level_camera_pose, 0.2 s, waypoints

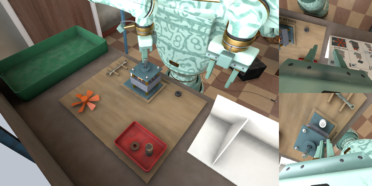R 7 424 546, 0 100 0, -9 0 100, 9. L 234 364 359, 0 100 0, 76 0 -65, 52. Base. Camera 1375, -2 76 65, 100 3 0
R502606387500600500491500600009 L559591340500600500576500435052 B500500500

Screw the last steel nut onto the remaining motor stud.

R502606386500600500541500591000 L558591340
